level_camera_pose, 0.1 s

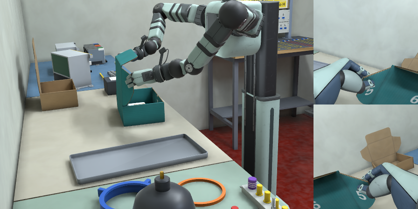R -191 333 1758, -27 35 -89, -96 -3 28, 0, tips 12 31 104, 17 42 105, 3 43 105, -11 43 102. L -123 334 1433, -60 35 71, 77 3 63, 0, tips 13 -31 104, 18 -42 106, 3 -43 105, -11 -42 103. Base. Camera 537, -2 29 96, 100 5 0
R452583690473535411404497528000t500500500i500500500m500500500r500500500 L469584608440535571577503563000t500500500i500500500m500500500r500500500 B500500500

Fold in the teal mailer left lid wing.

R456583687460531414409496541000t502510496i500495498m500497499r500497499 L472584612429532563568504573000t501488496i499507498m500503499r501503499
